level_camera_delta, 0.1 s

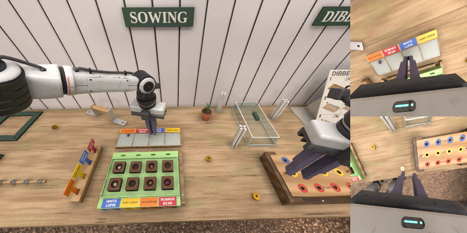R 330 366 149, 0 100 0, 96 0 -27, 27. L -101 499 387, 0 100 0, 98 0 -18, 7. Base. Head 0 46. Camera 561, 0 72 69, 100 0 0

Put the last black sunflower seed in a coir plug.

R500500500500500500500 L488485468500531500498 B500500500
